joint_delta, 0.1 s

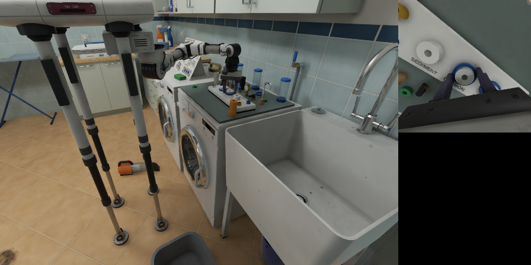R joints -47 95 82 119 -99 -94 58, 647 -93 912, 0 0 -100, -76 65 0, 53. Torso joints 584. Base. Camera 78 -1023 1307, 31 78 -53, 93 -38 -1

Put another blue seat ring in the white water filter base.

R500496505502506503499490 B500500500
